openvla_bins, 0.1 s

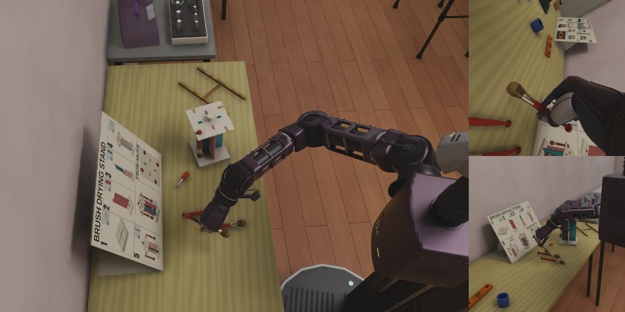R -77 201 1197, -43 36 83, -30 81 -50, 3, tips 13 28 104, 14 48 106, 5 38 52, -8 35 47, -18 35 43. Base. Camera 1240, 5 -53 -84

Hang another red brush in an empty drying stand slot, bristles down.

131 113 134 132 119 137 0 128 128 128 128 128 128 128 128 128 128 128 128 128 128 128 128 128 128
